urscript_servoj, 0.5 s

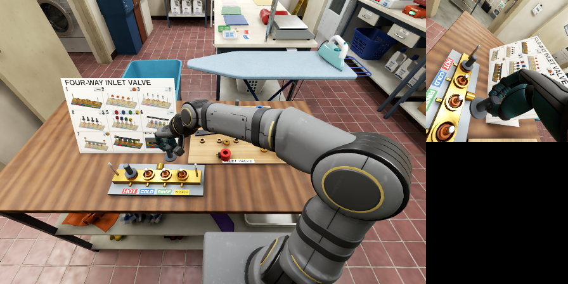R joints 41 15 84 110 2 31 -28, 385 308 1019, 3 5 -100, 44 90 6, 11, tips 13 28 104, 20 51 105, 5 52 105. Torso joints 511. Base. Camera 17 160 1480, 65 0 -76, 1 -100 0
servoj([0.7144, 0.2699, 1.4589, 1.9258, 0.0436, 0.5363, -0.4933])
rq_move(220)
set_thumb([0.013, 0.028, 0.104])
set_index([0.020, 0.051, 0.105])
set_middle([0.005, 0.052, 0.105])
set_torso([0.511])
set_base([0.000, 0.000, 0.0000])

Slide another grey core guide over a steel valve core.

servoj([0.0479, 0.3416, 1.0289, 1.7859, -0.2048, 0.4832, -0.1566])
rq_move(255)
set_thumb([0.014, 0.041, 0.099])
set_index([0.019, 0.045, 0.103])
set_middle([0.005, 0.045, 0.102])
set_base([0.000, 0.000, 0.0003])
